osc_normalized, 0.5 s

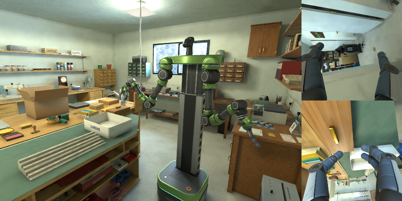R 216 -705 208, 41 6 -91, -5 100 5, 44, tips 0 -31 145, 12 30 146, -12 30 147. L 368 636 197, 55 78 -31, -18 -25 -95, 126, tips 0 75 145, 12 -74 147, -12 -74 147. Base. Camera 1443 620 587, -78 -58 -22, -60 80 1

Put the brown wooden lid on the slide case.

done
